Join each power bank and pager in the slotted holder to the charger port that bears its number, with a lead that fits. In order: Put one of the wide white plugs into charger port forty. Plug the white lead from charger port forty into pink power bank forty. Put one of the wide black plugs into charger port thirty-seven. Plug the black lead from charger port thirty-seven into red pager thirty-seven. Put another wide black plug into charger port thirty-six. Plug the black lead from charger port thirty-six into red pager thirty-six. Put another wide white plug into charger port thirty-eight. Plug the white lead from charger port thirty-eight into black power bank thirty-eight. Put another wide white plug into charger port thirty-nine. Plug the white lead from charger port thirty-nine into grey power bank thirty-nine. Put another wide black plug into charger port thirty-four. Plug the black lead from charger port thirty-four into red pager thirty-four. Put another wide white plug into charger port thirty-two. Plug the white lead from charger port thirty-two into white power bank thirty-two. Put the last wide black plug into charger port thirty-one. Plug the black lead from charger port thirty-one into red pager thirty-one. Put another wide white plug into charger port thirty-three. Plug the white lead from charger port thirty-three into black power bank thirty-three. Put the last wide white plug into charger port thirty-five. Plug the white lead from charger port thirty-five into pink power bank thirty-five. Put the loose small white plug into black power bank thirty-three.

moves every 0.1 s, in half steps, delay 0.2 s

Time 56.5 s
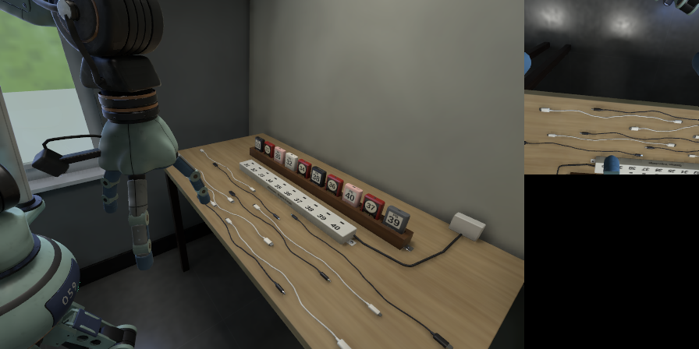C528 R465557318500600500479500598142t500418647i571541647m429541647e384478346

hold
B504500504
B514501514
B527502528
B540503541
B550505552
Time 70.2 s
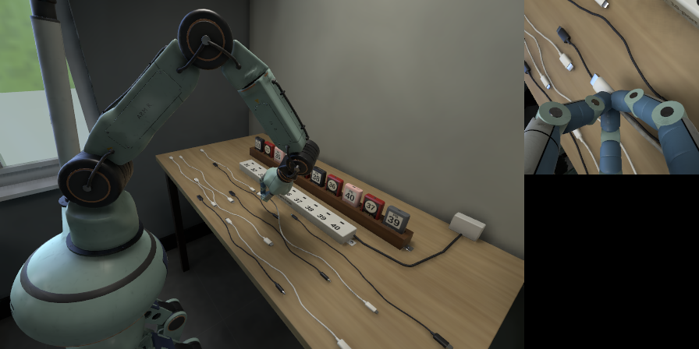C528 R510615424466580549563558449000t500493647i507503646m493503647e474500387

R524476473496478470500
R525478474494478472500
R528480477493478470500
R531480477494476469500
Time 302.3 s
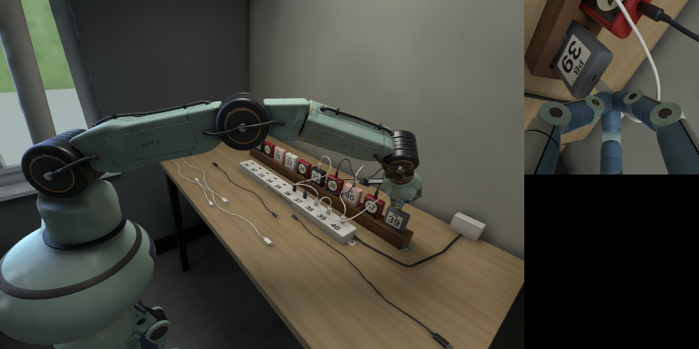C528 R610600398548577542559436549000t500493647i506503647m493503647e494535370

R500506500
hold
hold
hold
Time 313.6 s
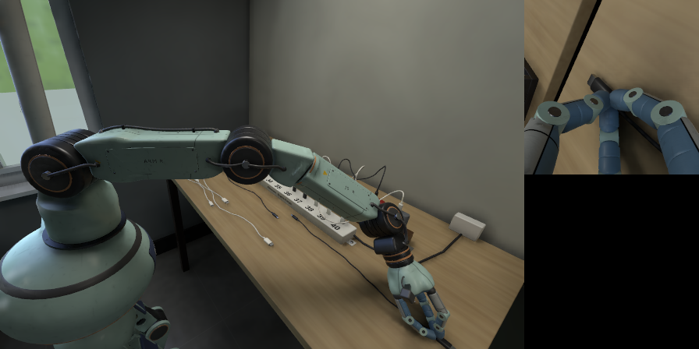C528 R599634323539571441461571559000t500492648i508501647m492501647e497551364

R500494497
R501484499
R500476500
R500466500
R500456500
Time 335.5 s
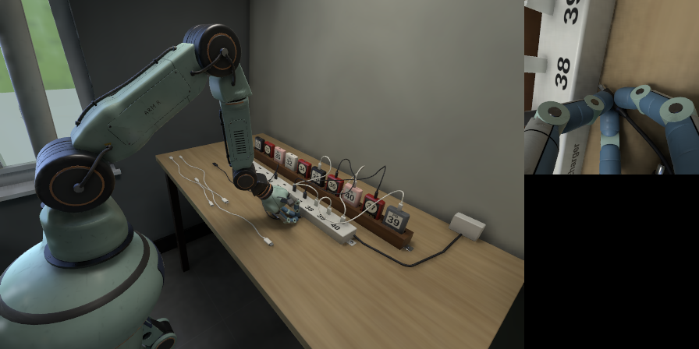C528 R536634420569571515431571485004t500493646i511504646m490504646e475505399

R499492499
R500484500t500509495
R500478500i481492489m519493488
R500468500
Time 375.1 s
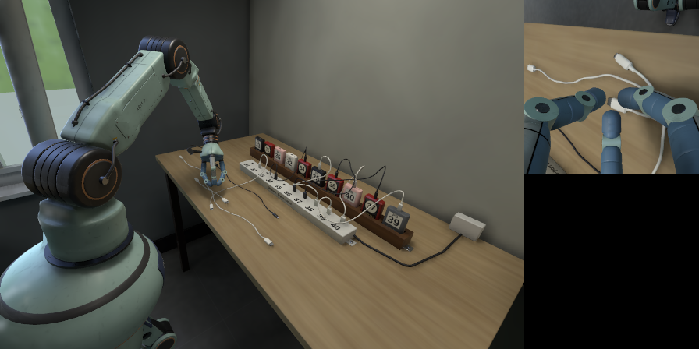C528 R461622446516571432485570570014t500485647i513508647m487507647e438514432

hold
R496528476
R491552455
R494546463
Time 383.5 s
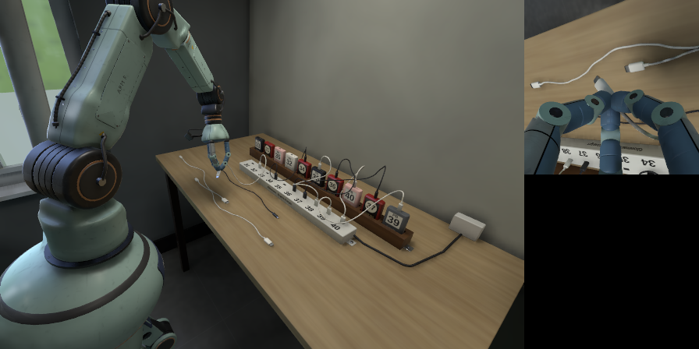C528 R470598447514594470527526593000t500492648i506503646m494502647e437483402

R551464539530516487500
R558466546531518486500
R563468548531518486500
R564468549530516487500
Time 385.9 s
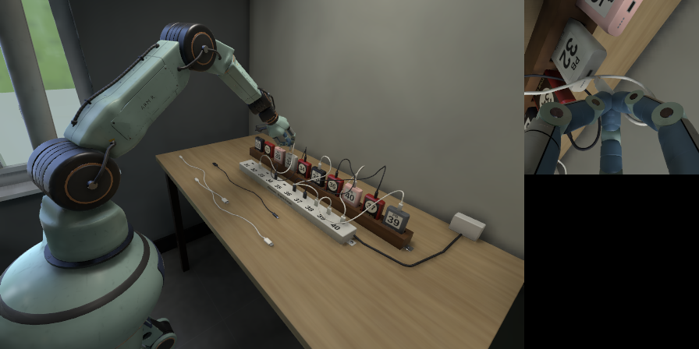C528 R536596499555575537558434548000t500493647i506504647m494503647e459504414

R516512501
R528520503
R521520501
R507514501
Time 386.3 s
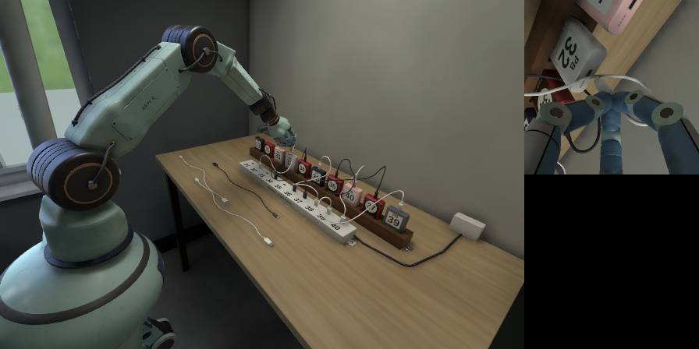C528 R539598499555575537558434548000t500493647i506504647m494503647e461507415

R500512500
R497508500
R500510500
Rm510494494
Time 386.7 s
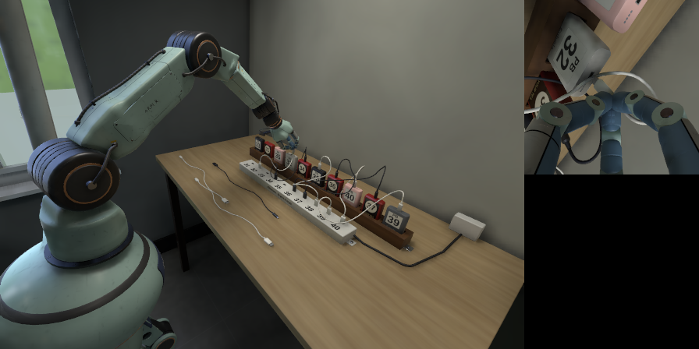C528 R540600499555575537558434548000t500493647i506504647m493504648e462508416

Rt500507496i491494494m511493493
Rt500508496i490493494m512492493
Rt500509495i489492493m513491492
Ri487491492m514491491
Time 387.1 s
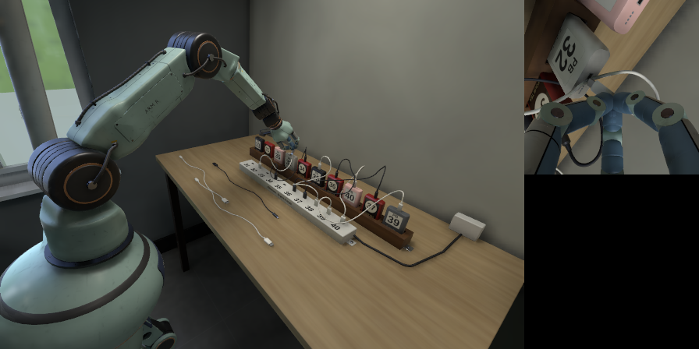C528 R540601499555575537558434548000t500494647i506505647m494505648e462509416

Rt500510494i486491491m516490490
R497504500t500511494i485490491m517489489
R496500499t500512493i484490489m518489488
R496494499i483489489m518488487
R494494497t500510494i486490490m516490489
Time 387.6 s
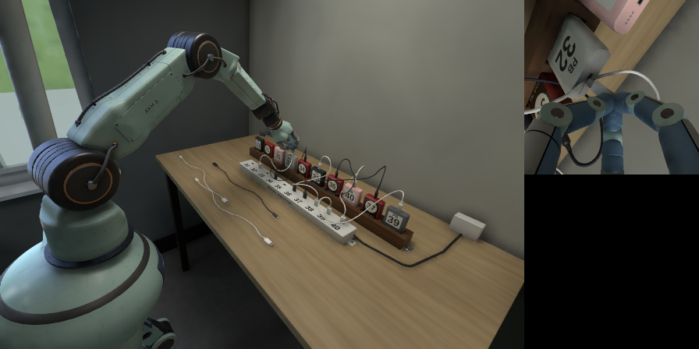C528 R540601499555575537558434548000t500495646i506505647m494505648e462509416

R493496496t500503498i495496497m507496496
Rt500510495i487492492m515491491
R499500499t500517490i480488485m522487483
Rt500518489i479487484m523487482
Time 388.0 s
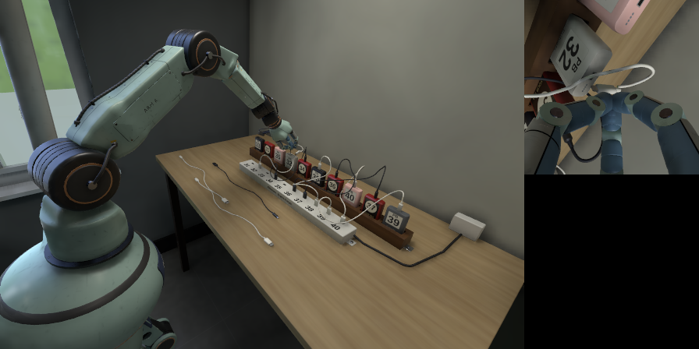C528 R539600498555575537558434548000t500494647i506504647m494504647e461507415

Rt500518489i478487483m524486482
Rt500519488i477486482m525486481
Rm525485480
Rt500515490i481489485m521488484
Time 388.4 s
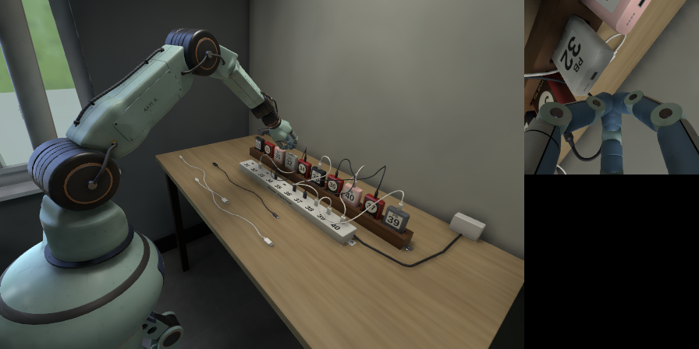C528 R539600498555575537558434548000t500494646i505504646m495503647e461507415

Rt500509494i488493492m513493491
Rt500502498i497498498m505498497 B506503500
B518509500
Rt500502498i497498498m505498497 B532515499
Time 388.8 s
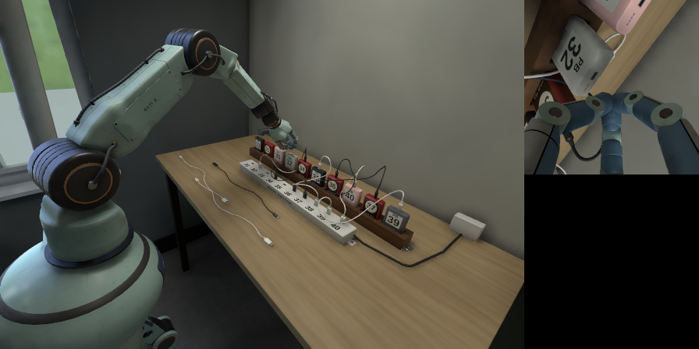C528 R539600498555575537558434548000t500494646i506504646m494503647e461507415

Rt500503498 B544520499
B549523499
B549523499
B543520499
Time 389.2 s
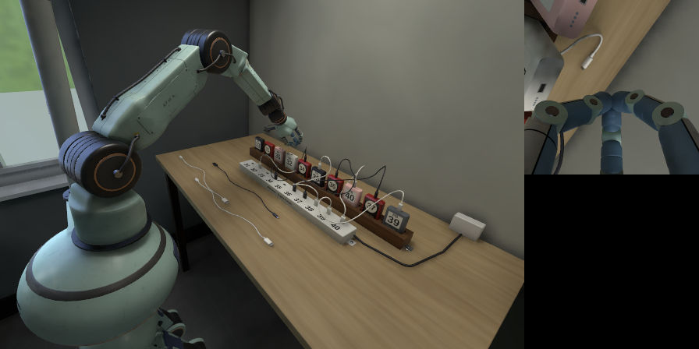C528 R547599512555575537558434548000t500492646i507504646m494504647e467507427

B532515499
B518508500
hold
hold
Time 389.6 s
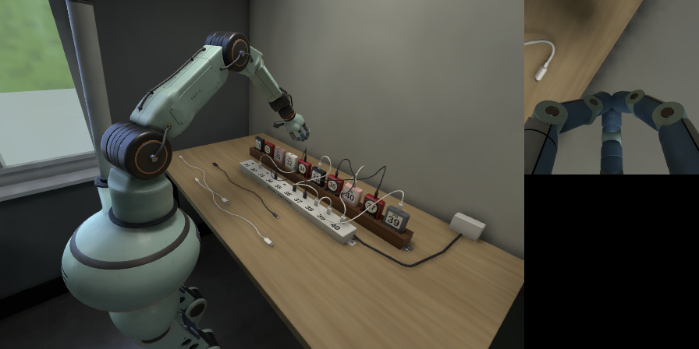C528 R557600529555576536558435548000t500492646i507504646m494504647e478507445

hold
hold
hold
hold
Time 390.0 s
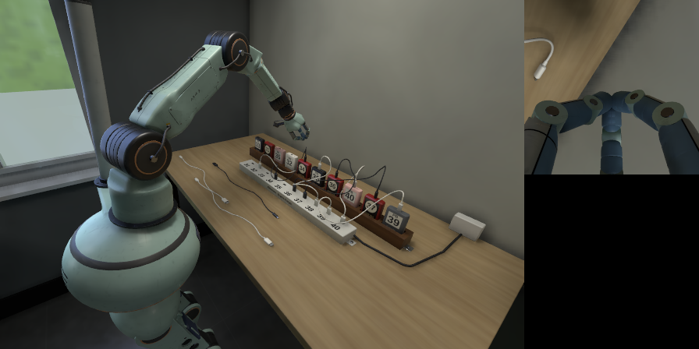C528 R556599528555575537558434548000t500492646i507504646m494504647e478507445

hold
hold
hold
hold
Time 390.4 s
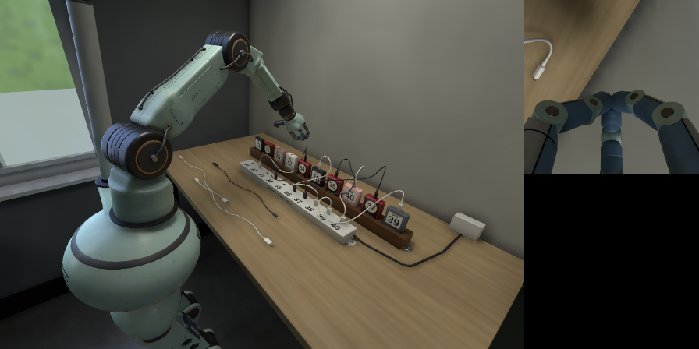C528 R557600528555575537558434548000t500492646i507504646m494504647e478507446

R514514489489508506500t500502499i498499498m504499498
R527528476478516514500t500496500i504502499m497502499
R531536471476518524500t500489500i510506500m490506499
R529536473481514529500t500487500i511507501m488508500
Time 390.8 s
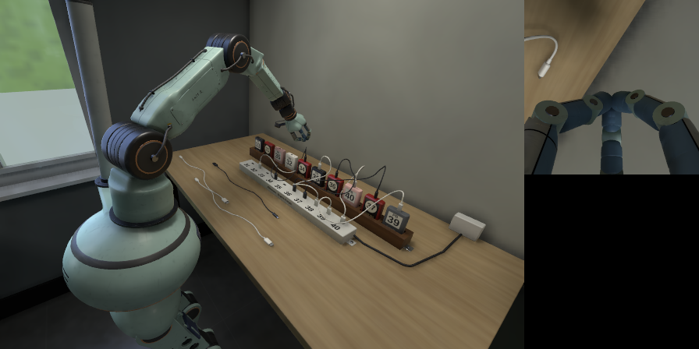C528 R559602526554579530562439549000t500492646i507504646m493504647e479509446

R529544470485510533500m491506500
R525554469489506537500t500496501m495503501
R522572466495502537500i501501500
R519582466498498534500t500501500
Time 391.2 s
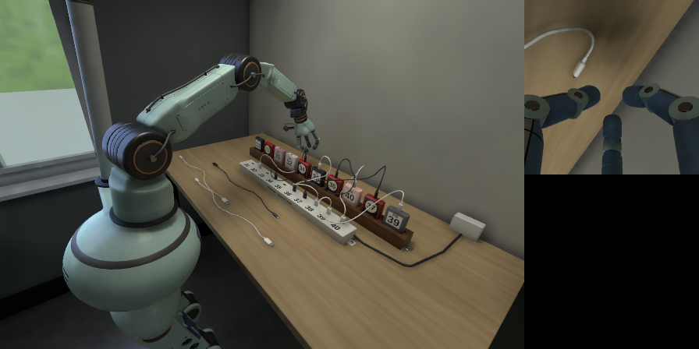C528 R565613519533593513580465549026t500479646i518511647m482511646e489526449

R511556477500498523500i500499500m500499500
Rt500501500i499499500m501499500
hold
R499500501
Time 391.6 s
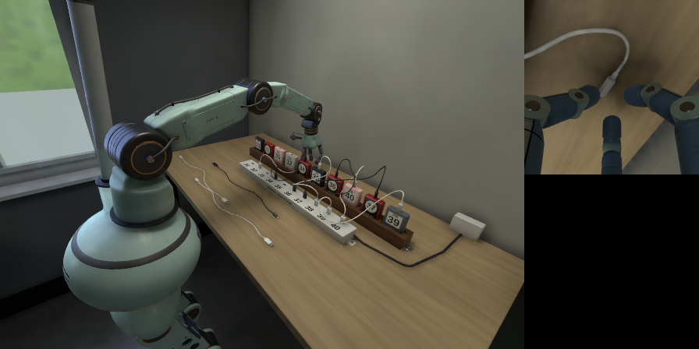C528 R567624514516598513584479550025t500480646i518511647m482511647e496539448

R501504501
R511518503499506501500
R520534503500512503500
R514538503500510503500
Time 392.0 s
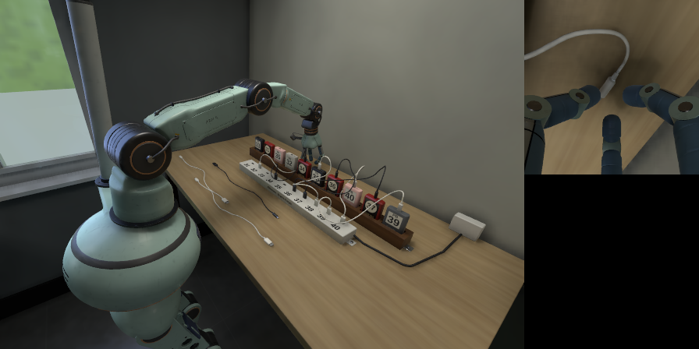C528 R568625514516598512585480549024t500480647i517510647m483510647e497542448

R506528500500504500500
R500520500
R500512500
R500510500
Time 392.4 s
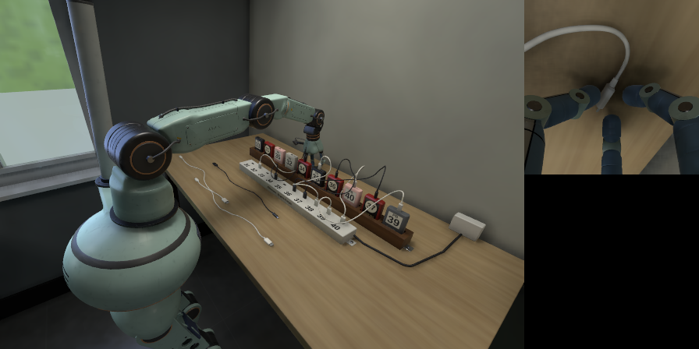C528 R570632514516598511587480545024t500480647i517510647m483510647e498551449

R501506501
hold
R500504500
hold
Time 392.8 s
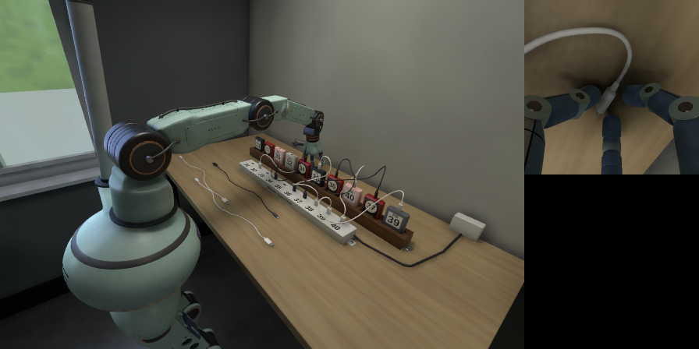C528 R570633514516598511587480545024t500480646i517510647m483510647e498552449

hold
R500506500t500504500i496497500m505497500
hold
R501508501t500504501i495497500m505497500
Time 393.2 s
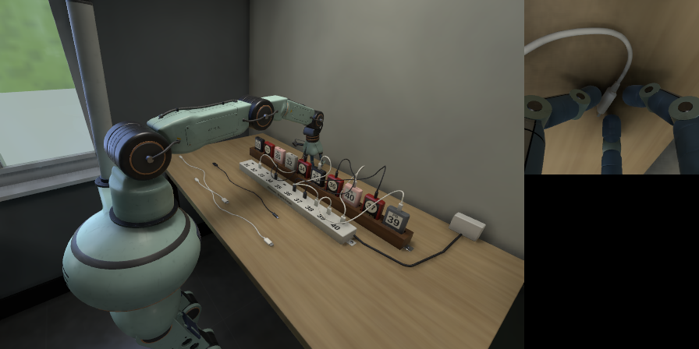C528 R569633514516598511587480545022t500482646i516510647m483510647e498552449

Rt500504501i495497500m505497500
Rt500498501i499500500m505497500
Rt500503498i494496496m506496496
Rt500508495i488492492m511492492
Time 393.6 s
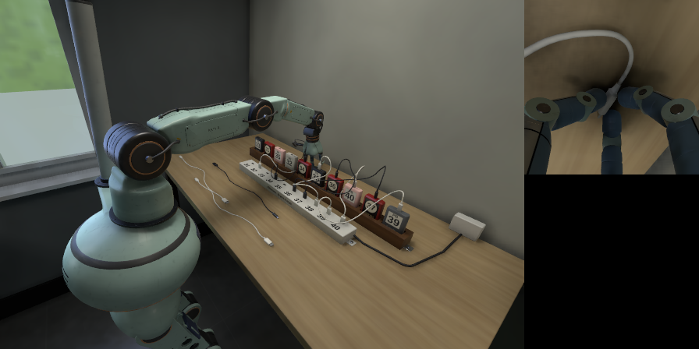C528 R569633514516598511587480545013t500486647i513508648m488507648e498552449

Rt500512494i484490490m514491490
Rt500512494i489491493m511491492
Ri493492495m508491494
R501498501i494492495
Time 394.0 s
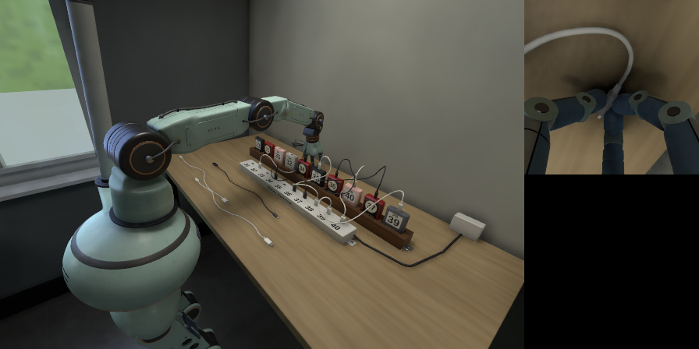C528 R569633514516598511587480545004t500487645i506506644m494506644e498552449

R501492501i495491495m507491494
R500480500i490492493m511492492
R499472499
R500462500
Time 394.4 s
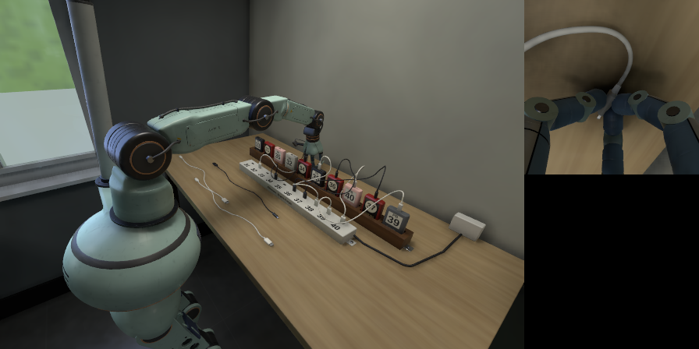C528 R570632514516598511587480545004t500486646i506505644m494505644e498551449

R500460500
R500474500
R500490500
hold
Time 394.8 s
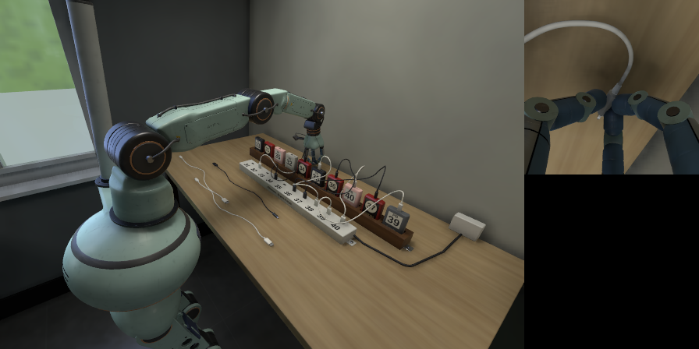C528 R570625514516598512587480545004t500486646i506505644m494506644e498547448

hold
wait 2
R500500497
hold
hold
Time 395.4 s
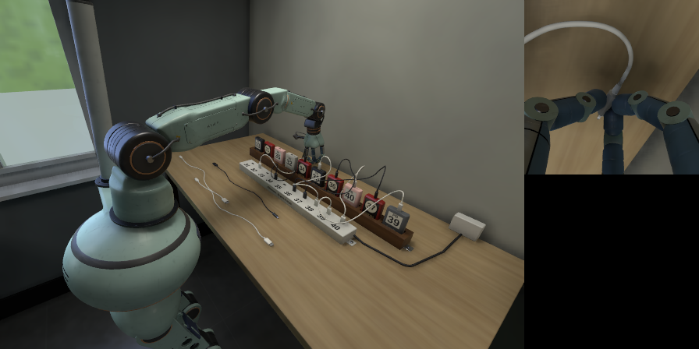C528 R570624514516598511587480545004t500486646i506505644m494506644e498546448

hold
R491470497
R484438493501500499500
R479422490m510492493
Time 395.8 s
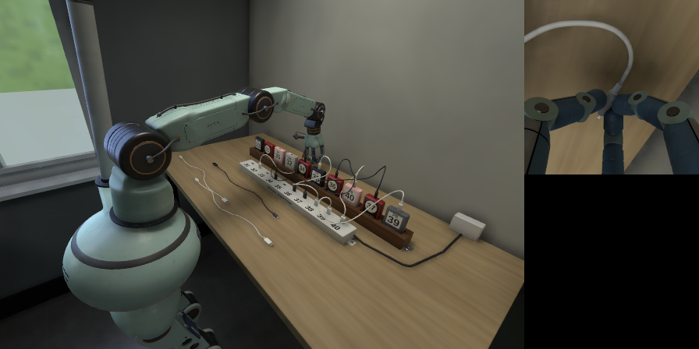C528 R569624514516598511587480545004t500486646i506505644m494506644e498545448

R477428489
R477426492500500500500
R476426490501500499500
R472426486
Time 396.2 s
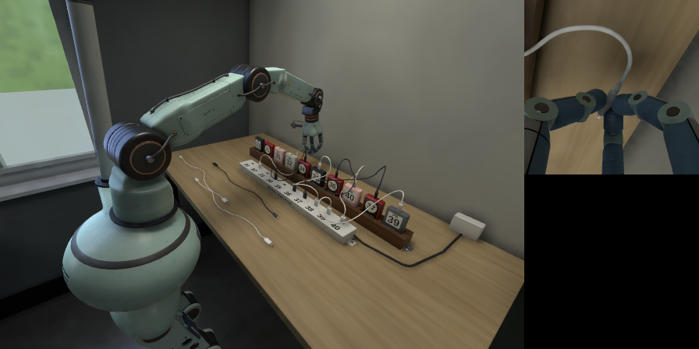C528 R565608512517598512587479545004t500486646i506505644m494506644e494528446

R467428485500504500500
R462432482500506500500
R459434479501506501500
R454434478501508501500
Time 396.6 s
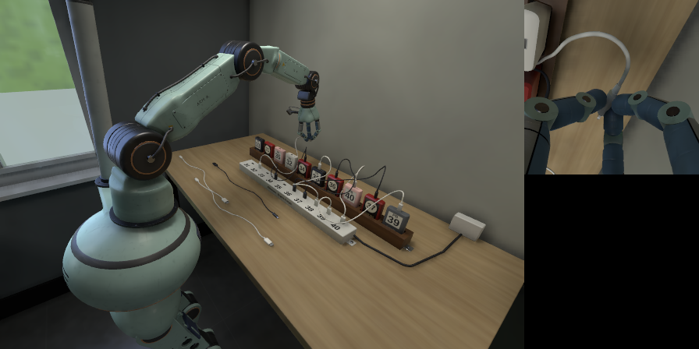C528 R558592509519597513587478543004t500486646i506505644m494506644e488513442

R450434477500510503500
R446440475500510503500
R443448475501512504500
R436460477503516503500
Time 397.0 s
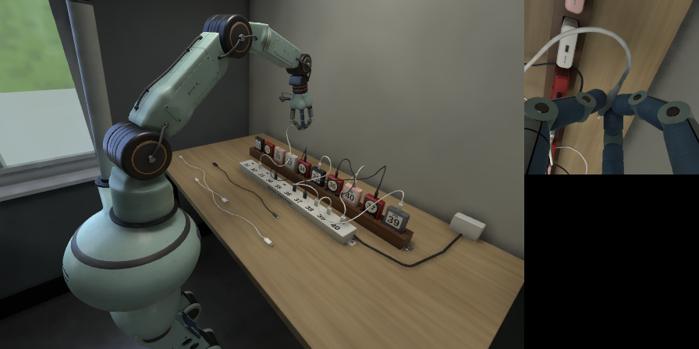C528 R548578504519597513590478537004t500486646i506505644m494506644e480498435

R429470478503520503500
R425482480503524506500
R419490480503526506500
R416496480503528506500
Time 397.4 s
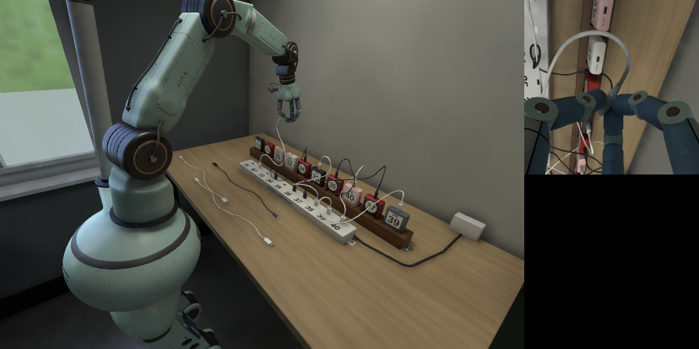C528 R532569499518597513595479522004t500486646i506505644m494506644e467484426

R415498478503528506500
R415498478503528506500
R415496478506528506500
R416498480506528506500
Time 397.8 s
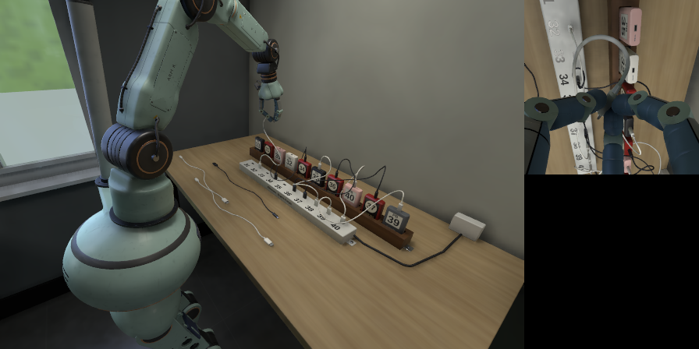C528 R516569495518598512598481504004t500486646i506505644m494506644e460478421

R423498481503526506500
R452498489501516504500
hold
R500500500
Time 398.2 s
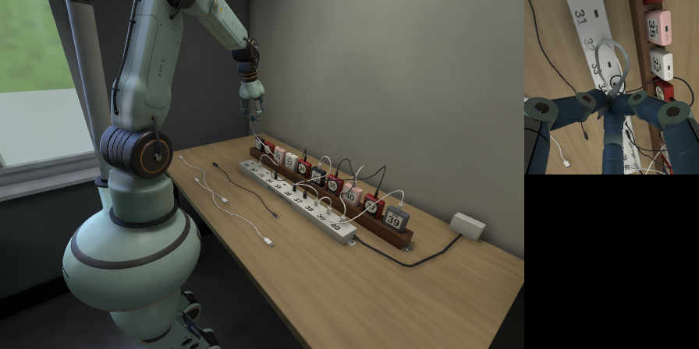C528 R498568491518598512597485483004t500486646i506505644m494506644e450472413

hold
R494500500499502501500
R472504500500510503500
R448508502500520506500
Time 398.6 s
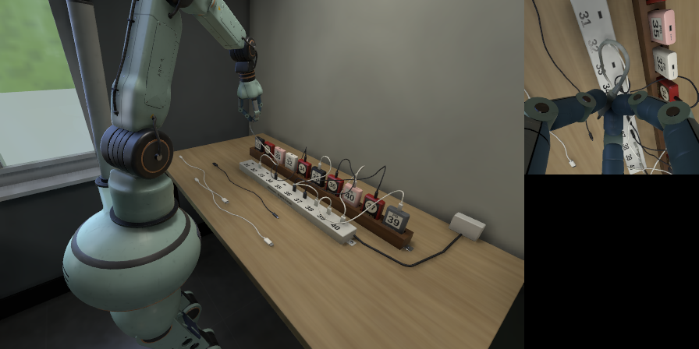C528 R497568491517598512597485483004t500486646i506505644m494506644e450472413

R436510502502526507500
R435510501502526507500m509491494
R439510499499524507500
R442512499499522507500m511492493
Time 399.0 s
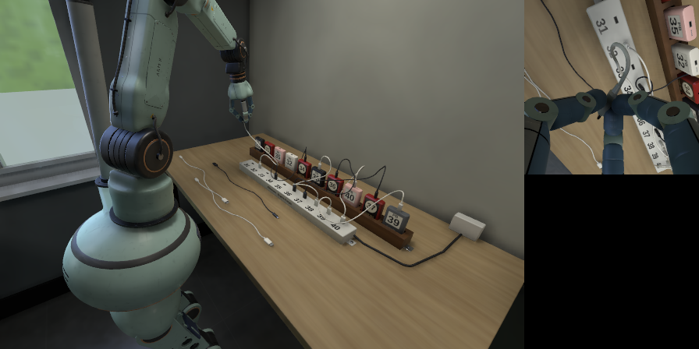C528 R485570491515598510594490466004t500486646i506505644m494505644e447471412

R443516501502522507500
R445518502502522507500
R446522501499520507500
R446524501497520506500
